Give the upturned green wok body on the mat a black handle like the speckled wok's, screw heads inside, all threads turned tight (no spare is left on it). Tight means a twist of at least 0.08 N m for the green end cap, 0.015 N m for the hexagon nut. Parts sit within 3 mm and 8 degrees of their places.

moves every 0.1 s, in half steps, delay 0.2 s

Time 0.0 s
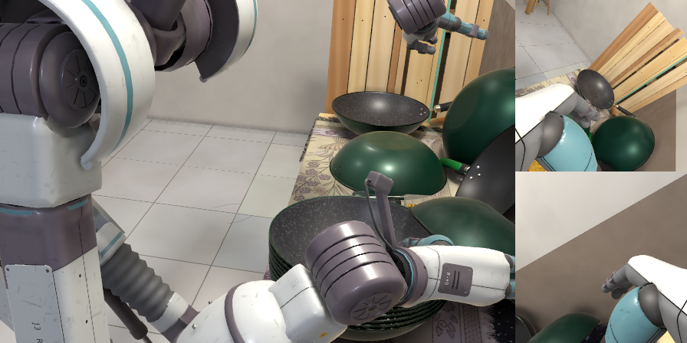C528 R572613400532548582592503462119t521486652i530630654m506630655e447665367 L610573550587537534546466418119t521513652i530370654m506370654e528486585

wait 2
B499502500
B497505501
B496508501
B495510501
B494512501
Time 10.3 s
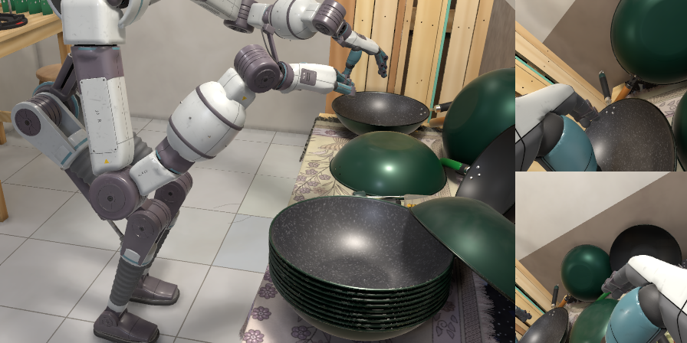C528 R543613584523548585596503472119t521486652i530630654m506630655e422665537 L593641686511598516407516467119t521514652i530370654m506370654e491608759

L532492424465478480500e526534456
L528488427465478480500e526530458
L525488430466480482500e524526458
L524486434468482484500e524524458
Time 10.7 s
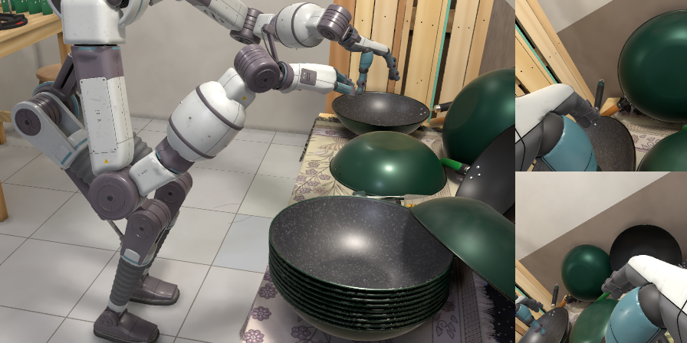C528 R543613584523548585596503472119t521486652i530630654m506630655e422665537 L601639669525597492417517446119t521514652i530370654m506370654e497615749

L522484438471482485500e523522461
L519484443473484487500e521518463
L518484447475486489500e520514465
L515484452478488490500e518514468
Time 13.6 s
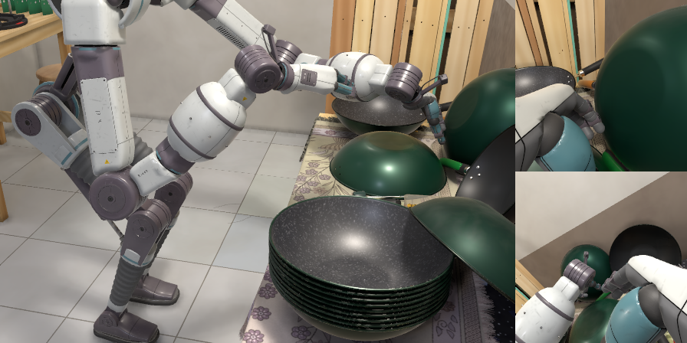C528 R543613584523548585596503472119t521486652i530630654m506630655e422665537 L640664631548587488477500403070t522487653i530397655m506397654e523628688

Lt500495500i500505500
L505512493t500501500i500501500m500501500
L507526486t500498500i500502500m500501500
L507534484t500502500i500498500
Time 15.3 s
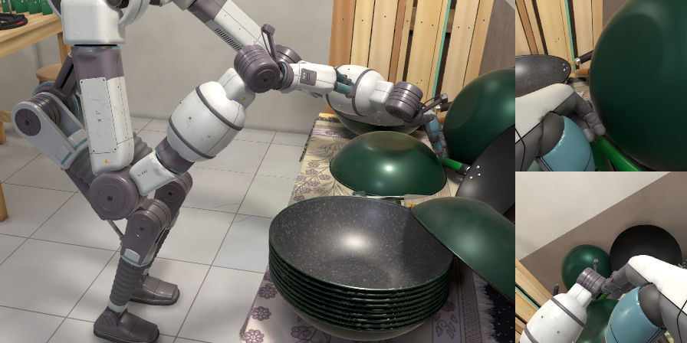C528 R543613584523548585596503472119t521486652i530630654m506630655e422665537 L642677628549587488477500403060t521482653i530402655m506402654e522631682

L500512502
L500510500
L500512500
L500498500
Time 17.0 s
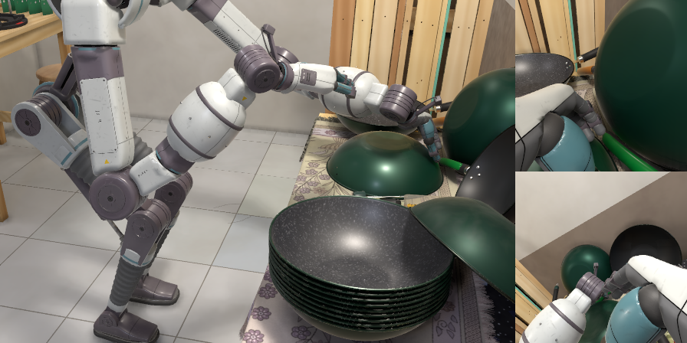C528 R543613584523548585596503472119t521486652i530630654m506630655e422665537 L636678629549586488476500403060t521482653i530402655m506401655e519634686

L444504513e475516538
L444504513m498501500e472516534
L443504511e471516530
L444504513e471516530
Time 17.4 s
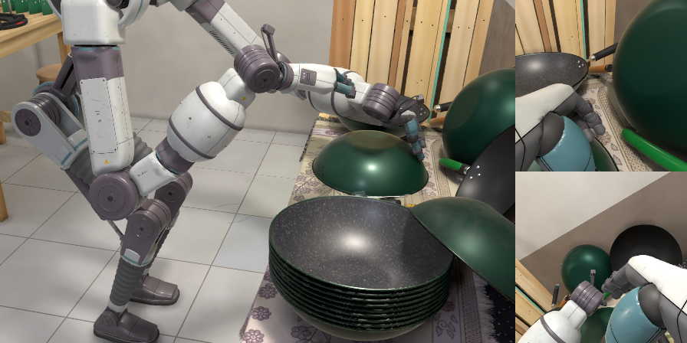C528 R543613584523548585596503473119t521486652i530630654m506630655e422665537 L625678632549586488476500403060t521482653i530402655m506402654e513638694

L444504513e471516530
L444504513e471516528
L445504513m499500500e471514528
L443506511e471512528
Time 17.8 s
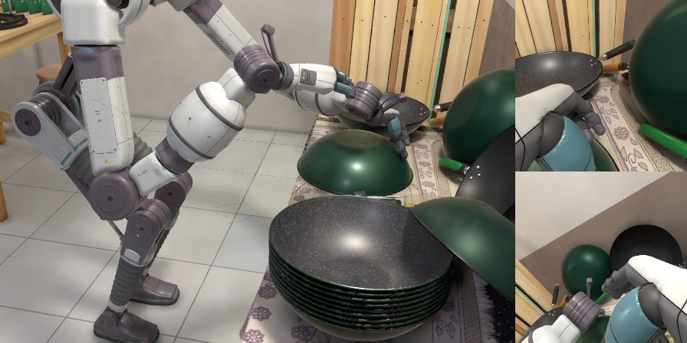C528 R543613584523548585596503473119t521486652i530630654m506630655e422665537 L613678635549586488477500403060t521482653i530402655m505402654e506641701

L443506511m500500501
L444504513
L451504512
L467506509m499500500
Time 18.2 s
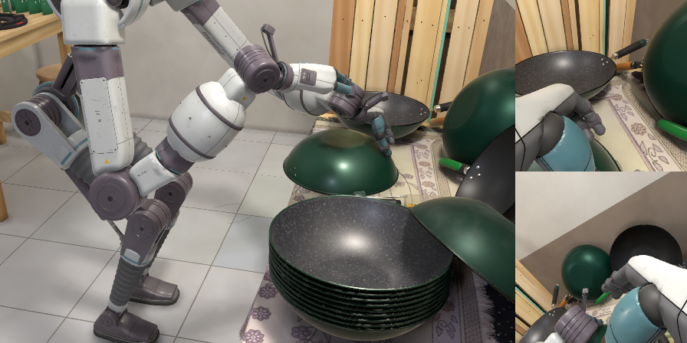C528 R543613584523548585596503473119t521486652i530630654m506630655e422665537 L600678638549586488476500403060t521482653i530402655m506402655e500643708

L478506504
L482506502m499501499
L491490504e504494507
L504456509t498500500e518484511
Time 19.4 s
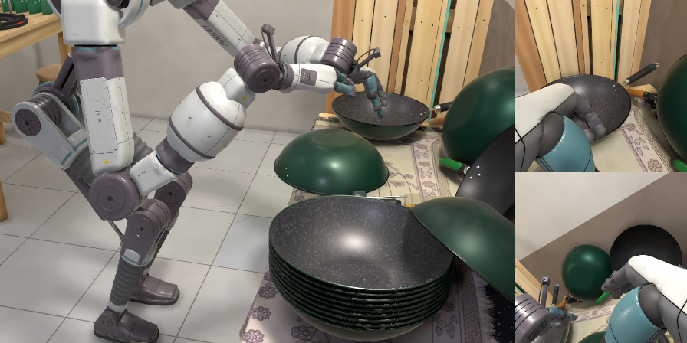C528 R543613584523547585596503472119t521486652i530630654m506630655e422665537 L599650656549587488477500403060t521482653i530402655m505401654e502633724

L510478592e476468566
L511480594e473466567
L511480594e472464565
L513480593e472462563
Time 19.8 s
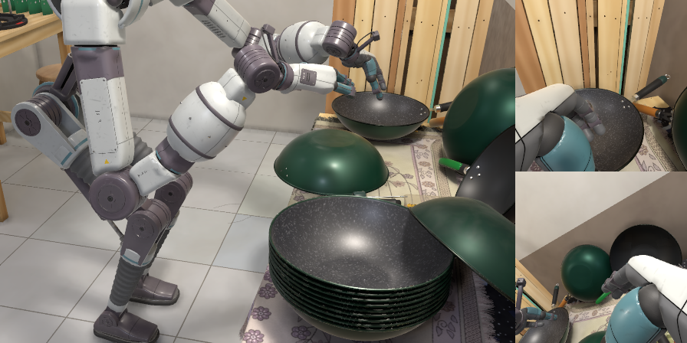C528 R543613584523547585596503472119t521486652i530630654m506630655e422665537 L602644676549587488477500403060t521482653i530402655m505401654e497626739

L513480593e471460561
L511480594e469458559
L507484576e475464546
L504492538
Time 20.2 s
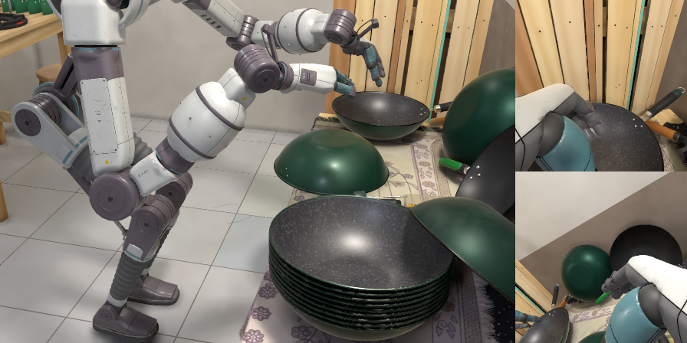C528 R543612584523548585596503472119t521486652i530630654m506630655e422665537 L605639698549587488477500403060t521482653i530402655m505401654e490618753

L502498508
hold
hold
B498501500
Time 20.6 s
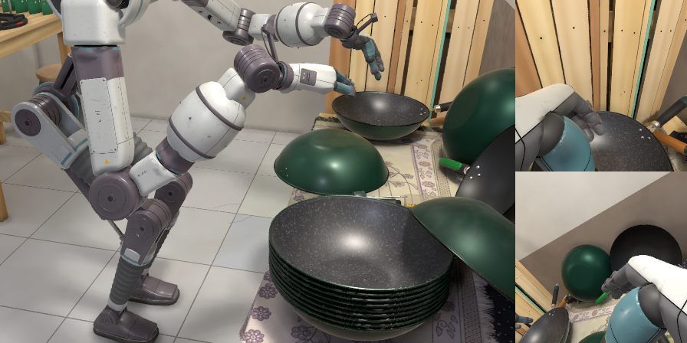C528 R543613584523548585596503472119t521486652i530630654m506630655e422665537 L605639701549587488477500403060t521482653i530402655m505401654e489615756

B490506500
B478513499
L495498505500500500500 B466519499
B456525499
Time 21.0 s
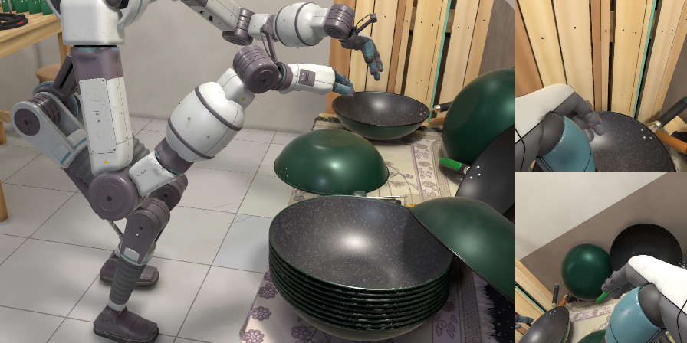C528 R539613588522547585596504472119t521486652i530630654m506630655e418665540 L600639705548587488477500403060t521482653i530402655m505401654e485615759

B450529499
B447530499
B448529499
B452528499
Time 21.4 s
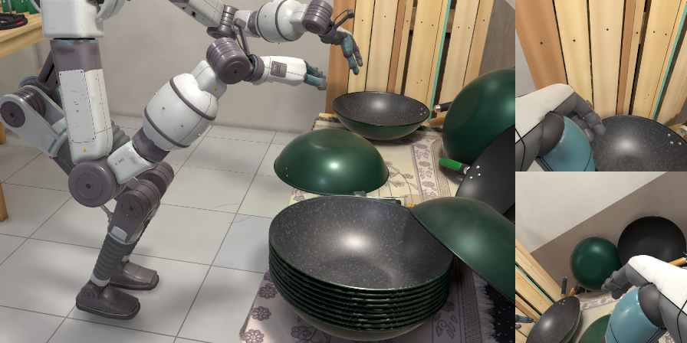C528 R522613603523548585596503472119t521486652i530630654m506630655e400665556 L584639720548587488477500403060t521482653i530402655m505401654e468615775

B458524499
B467519499
B478513499
B490506499
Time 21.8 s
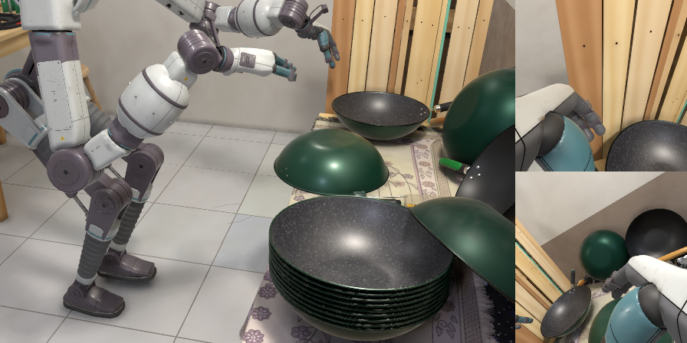C528 R504612619524548585596503472119t521486652i530630654m506630655e384665571 L567639735549586488476500403060t521482653i530402655m505401654e452615789

hold
hold
hold
hold
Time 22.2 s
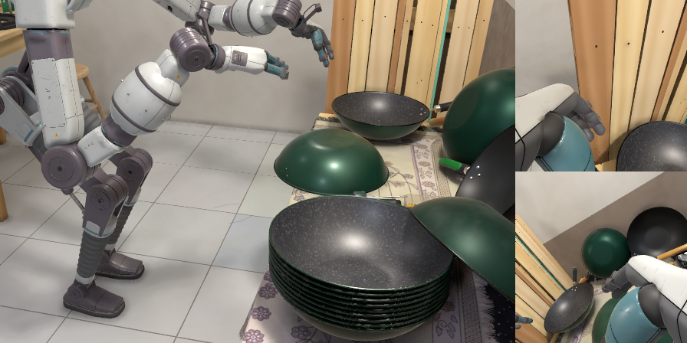C528 R504613619524548585596503471119t521486652i530630654m506630655e382665573 L567639735548587488476500403060t521482653i530402655m505401654e451615791

hold
hold
hold
hold
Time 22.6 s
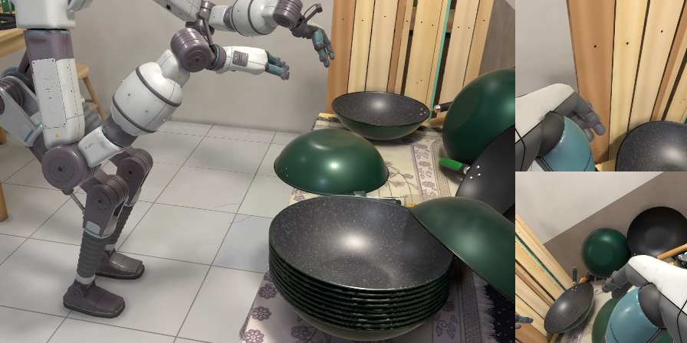C528 R504613619523548585596503472119t521486652i530630654m506630655e382665573 L566639735548587488476500403060t521482653i530402655m505401654e451615791

hold
R501502504496498499500
R502506510491496496500
R501508516487492495500e508498498
R502512522484490493500e513498502
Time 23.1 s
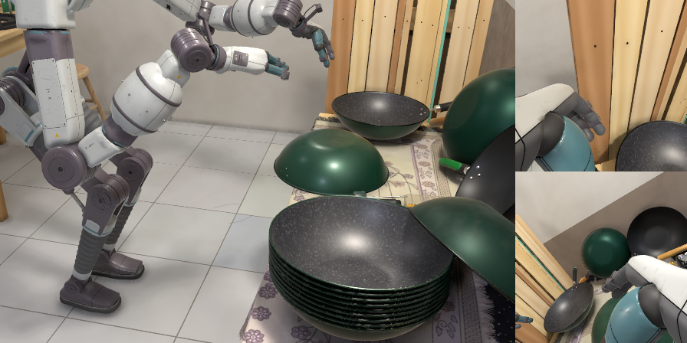C528 R504613620523549584596502473119t521486652i530630654m506630655e382665572 L566639735548587488476500403060t521482653i530402655m505401654e451615791

R504514528480488490500e516498497
R502518530473484489500e519496492
R503520534469482486500e521494492
R504524538464478485500e523494491
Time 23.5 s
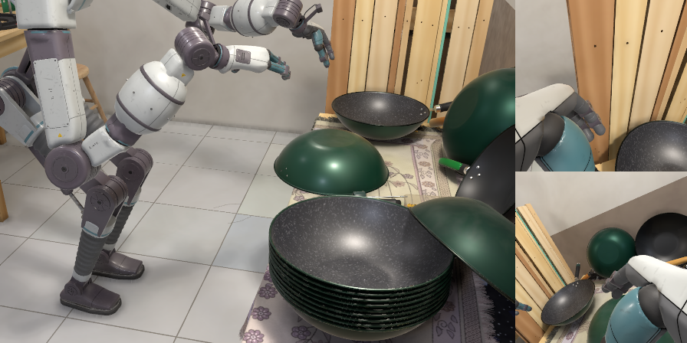C528 R504616625519559578598493481119t521486652i530630654m506630655e386665572 L566639735548587488476500403060t521482653i530402655m505401654e451615791

R502528540462476483500e524494489
R502530540457474480500e526492487
R500534541453470479500e528492486
R500534541451468477500e532490485
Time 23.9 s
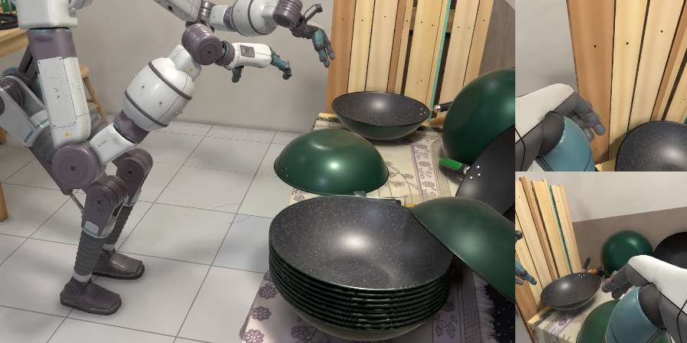C528 R505624633516579559597477505119t521486652i530630654m506630655e391663569 L566639735548587488476500403060t521482653i530402655m505401654e451615791

R500538541448466476500e532490485
R500540539446462474500e532488485
R499540537444460473500e532486485
R500540533442458473500e533486483
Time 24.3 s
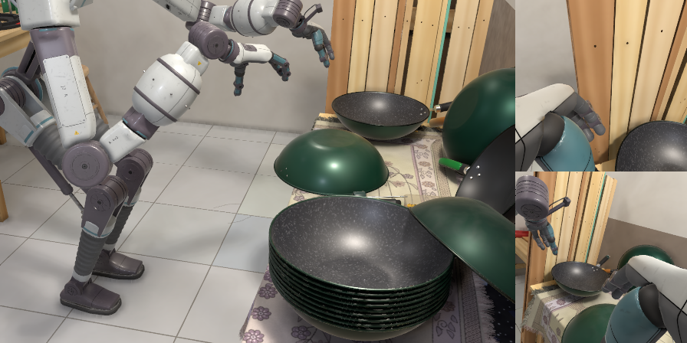C528 R505631640519593533588469536119t521486652i530630654m506630655e398661566 L566639735548587488476500403060t521482653i530402655m505401654e451615791

R500542529442458473500e535484483
R499540525439456471500e533484481
R498538523437454472500e533482483
R500538520438452474500e533482483
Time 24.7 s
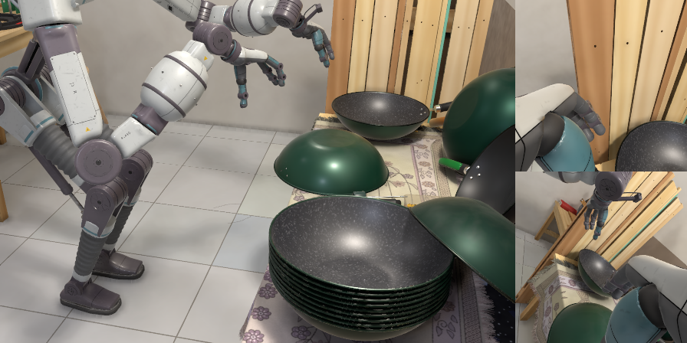C528 R506641646536593494561481577119t521486652i530630654m506630655e405657563 L566639735548587488476500403060t521482653i530402655m505401654e451615791

R499536516438452474500e533482481
R499534515438450474500e531482482
R500530512438450476500e531480482
R500528510438452476500e529478482
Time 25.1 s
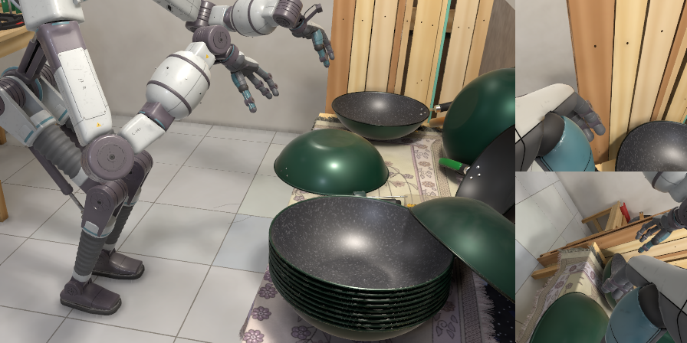C528 R507648648561574471527515595119t521486652i530630654m506630655e412653559 L566639735548587488476500403060t521482653i530402655m505401654e451615791

R498526509438454478500e529480482
R498526509441454479500e527480484
R498524509443454481500e525480485
R498520509445456480500e524480485
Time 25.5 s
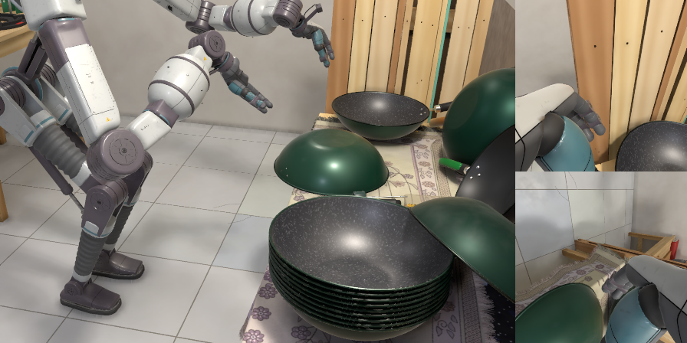C528 R508653650580550467503551586119t521486652i530630654m506630655e418649555 L566639735548587488476500403060t521482653i530402655m505401654e451615791

R495520507447460482500e522480485
R495520507450462485500e520482488
R495518505453466487500e518482488
R493518505457468488500e516484489
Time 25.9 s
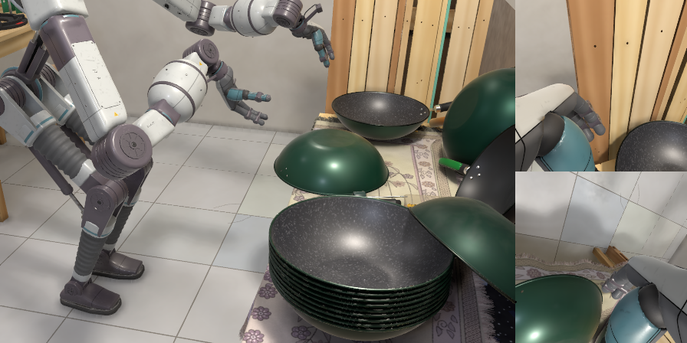C528 R508656653596524483488585552119t521486652i530630654m506630655e423645551 L566639735548587488476500403060t521482653i530402655m505401654e451615791

R493516505461470489500e514486489
R493514504464474491500e512488489
R494512501468478492500e513488491
R495512503474480493500e511490492
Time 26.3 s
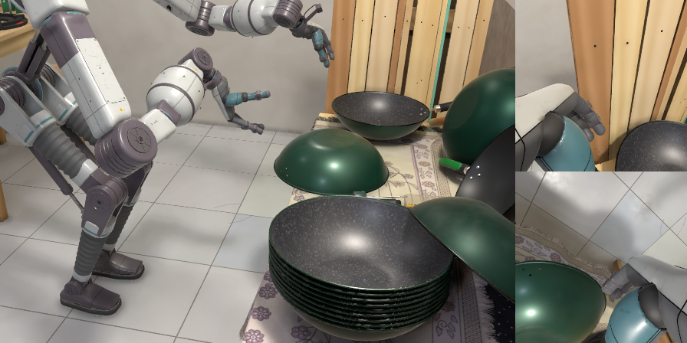C528 R506659654599514498487596524119t521486652i530630654m506630655e426641549 L566639735548587488476500403060t521482653i530402655m505401654e451615791

R495510503478484494500e507492493
R496506501483488495500e505492497
R498506500487492496500
R498504500494496499500
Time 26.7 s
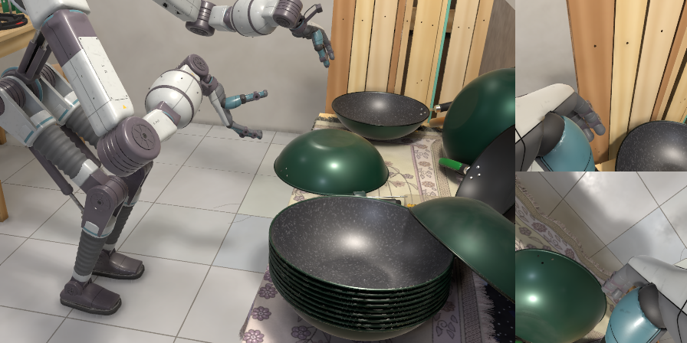C528 R505661655599509509490599504119t521486652i530630654m506630655e428639547 L566639735548587488476500403060t521482653i530402655m505401654e451615791

hold
R500500500500500500500
R500500500
hold
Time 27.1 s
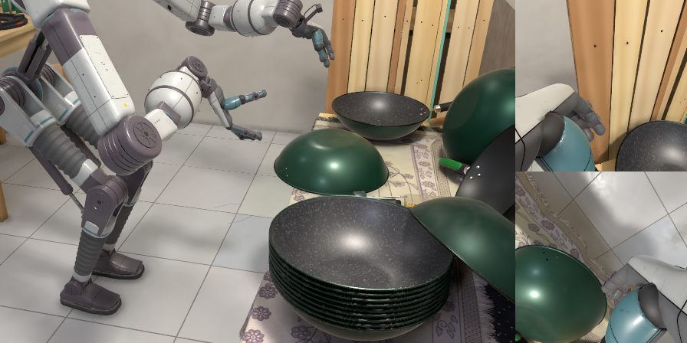C528 R505662656599509512492600499119t521486652i530630654m506630655e428639547 L566639735548587488476500403060t521482653i530402655m505401654e451615791

R500504498t500501500i500499500m500499500
R502528487502500487500t500504501i500496501m500495500
R501558473503500473500t500508501i500492501m500492500
R499572465504500467500t500510501i500490501m500490500
R497574464505498466500t500511500i500490500m500489500
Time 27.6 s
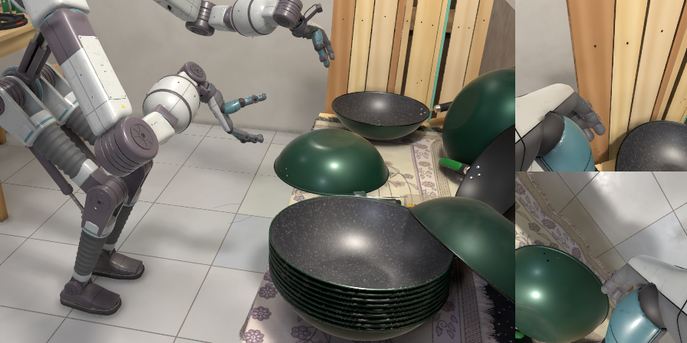C528 R505669652599496511504600500111t522492653i530623655m506624654e423640545 L566639735548587488476500403060t521482653i530402655m505401654e451615791

R499576465505498466500t500511500i500490500m500489500
R499576465504498467500t500511500i500490500m500489500
R499576465504498467500t500511500i500489500m500489500e461516500
R499576464504500467500t500511500i500489500m500489500e471516508
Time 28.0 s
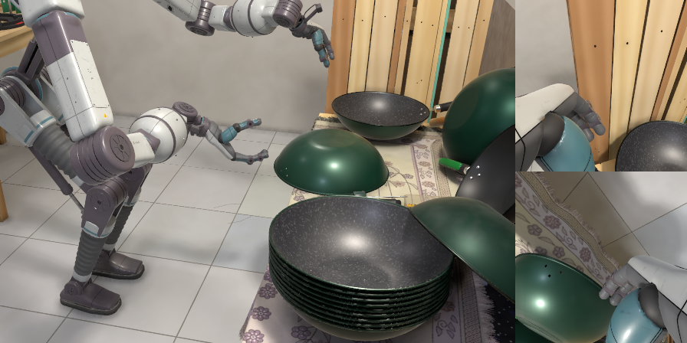C528 R505684645595471511529596503084t522506653i530610655m506611654e410645541 L566639735548587488476500403060t521482653i530402655m505401654e451615791

R501576465504500467500t500511500i500490500m500489500e477520517
R503576465504498467500t500511500i500490500m500489500e487522525
R503576465504498469500t500501500i500499500m500499500e496522533
R505570466504500469500t500512499i500492499m500496499e505522544
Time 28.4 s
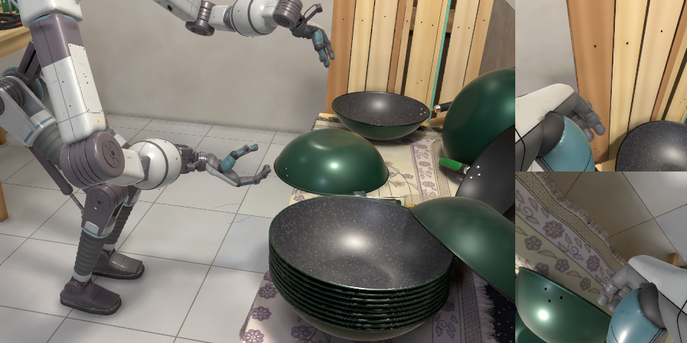C528 R505697638586449510550586506061t522517653i530599655m506599655e406649545 L566639735548587488476500403060t521482653i530402655m505401654e451615791

R517546474503500475500t500499500i500497500m500498500
R525522485502500481500t500502500i500496500m500495500
R521506492502500489500t500505500i500496500m500498500
Rt501519497i500488498m500495499
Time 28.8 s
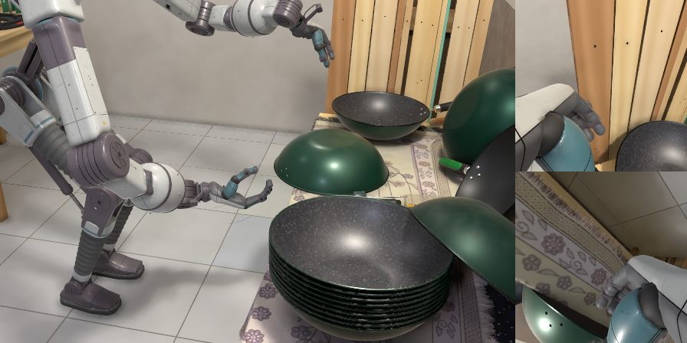C528 R509707632573432509568573508053t522521653i530593655m506594654e408652554 L566639735548587488476500403060t521482653i530402655m505401654e451615791

R502498500t500501500i500501500m500499500
Ri500504500
hold
hold
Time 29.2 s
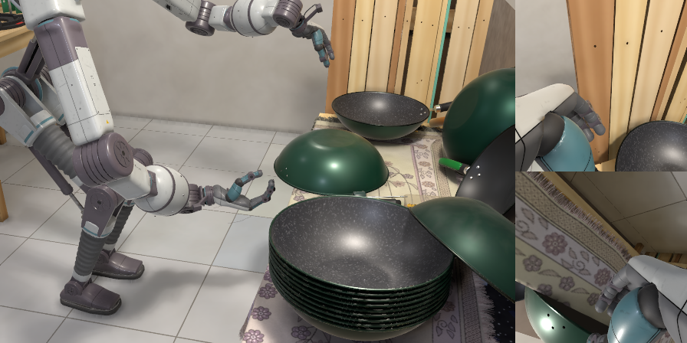C528 R509706632572432509568573508044t522527653i530591654m506592654e409652554 L566639735548587488476500403060t521482653i530402655m505401654e451615791

R508490498
R516476499
R520470500
R518472500
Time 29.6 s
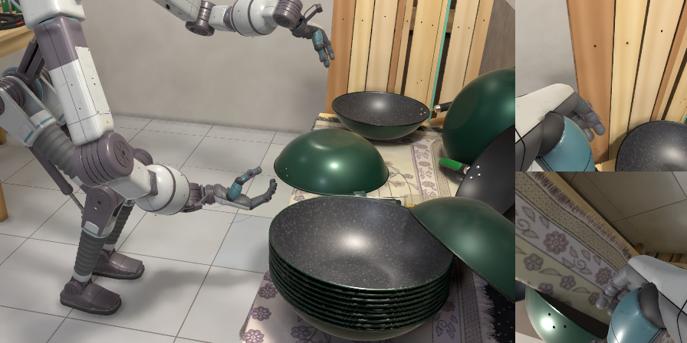C528 R511704632573432509568573508049t521523653i530593654m506593654e410652553 L566639735548587488476500403060t521482653i530402655m505401654e451615791

R520474500
R523474502
R525476501
R523478502
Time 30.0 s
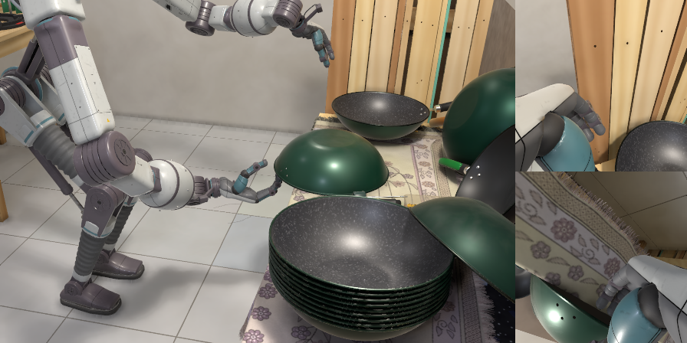C528 R515698632573432509568573508049t521523653i530593654m506593654e411650551 L566639735548587488476500403060t521482653i530402655m505401654e451615791

R513486504
hold
hold
hold
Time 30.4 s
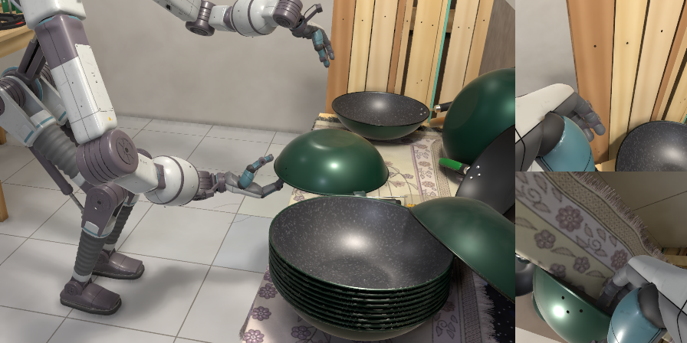C528 R518695632573432509568573508049t521523653i530593654m506593654e413649551 L566639735548587488476500403060t521482653i530402655m505401654e451615791

Rt500504500i500497500m500497500
Rt500505500i500496500m500495500
Rt500505500i500496500
Rt500504500i500496500m500495500
Rt500503500i500496500m500495500
Rt500503500i500496500
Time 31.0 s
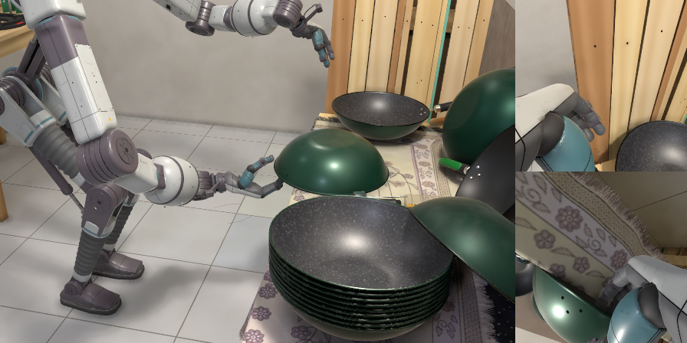C528 R518695632573432509568573508040t522528653i530589654m506588654e413649551 L566639735548587488476500403060t521482653i530402655m505401654e451615791

Rt500503500i500496500m500495500
Rt500504500i500496500m500495500
Rt500504500i500496500
Rt500504500i500496500m500495500
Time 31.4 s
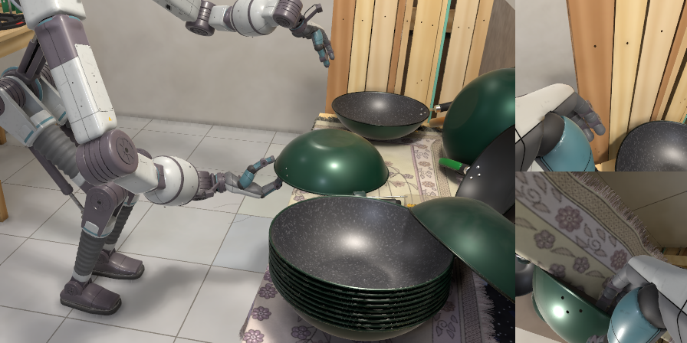C528 R518695632573432509568573508032t522531653i530584654m506583654e413649551 L566639735548587488476500403060t521482653i530402655m505401654e451615791

Rt500504500i500496500m500495500
Rt499504500i500496500m500495500
Rt499504500i500496500m500495500
Rt500504500i500496500m500495500
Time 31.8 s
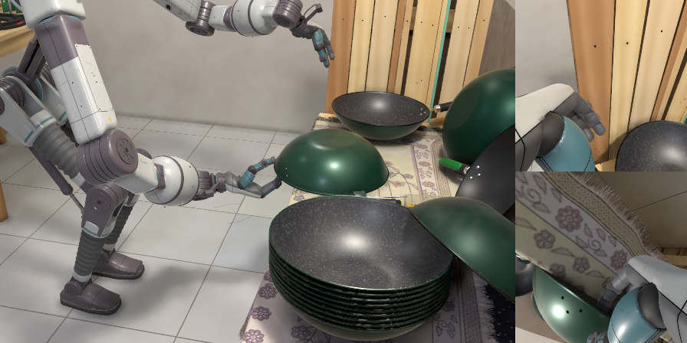C528 R518695632573432509568573508020t522537653i530579654m506576654e413649551 L566639735548587488476500403060t521482653i530402655m505401654e451615791

Rt500504500i500496500m500501500
Rt500504500i500496500
Rt500504500i500496500m500501499
Rt500504500i500495500
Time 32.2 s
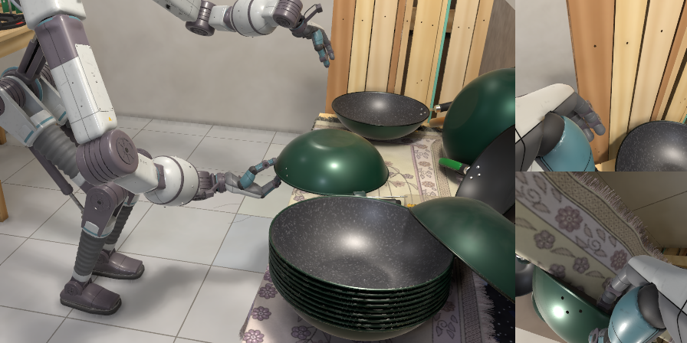C528 R518695632573432509568573508014t522541653i530575654m506575655e413649551 L566639735548587488476500403060t521482653i530402655m505401654e451615791

Rt500504500i500501500
Rt500504500i500501500
Rt500504500
Rt500504500
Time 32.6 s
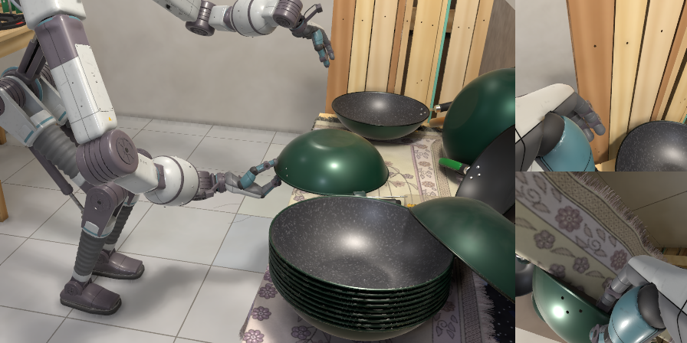C528 R518695632573432509568573508009t522545653i530573655m506576654e413649551 L566639735548587488476500403060t521482653i530402655m505401654e451615791

Rt500504500
Rt500503499i500496499m500499500
Rt501512495i500489496m500495498
Rt503524489i500481493m500491496
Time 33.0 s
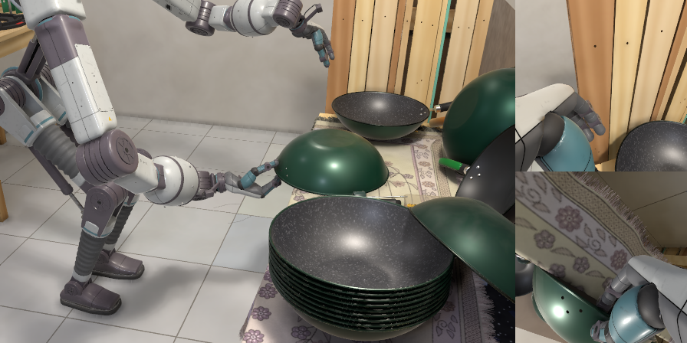C528 R518695632573432509568573508005t522550653i530574655m506576654e413649551 L566639735548587488476500403060t521482653i530402655m505401654e451615791

Rt504530485i499477490m500488495
hold
Ri499477490
hold
hold
